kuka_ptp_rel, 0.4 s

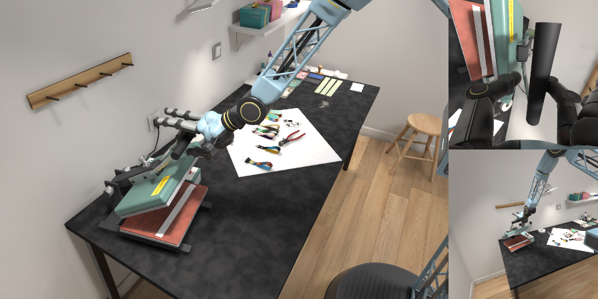R joints -37 48 -10 104 25 -19 -6, 829 374 399, 72 17 -67, 65 16 74, 20, tips 0 -15 176, 30 125 157, 0 28 179, -30 125 157. Torso joints 788. Camera 314 1000 1001, 41 -68 -61, -85 -52 0

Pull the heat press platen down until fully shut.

PTP_REL {A1 0.15, A2 8.76, A3 3.30, A4 5.88, A5 -3.00, A6 -26.39, A7 5.77}
GRIP(2.5)
SET_thumb({thumb_x 0.0, thumb_y 2.7, thumb_z 0.0})
SET_index({index_x 0.0, index_y -1.0, index_z 1.0})
SET_middle({middle_x 0.0, middle_y -0.5, middle_z -0.4})
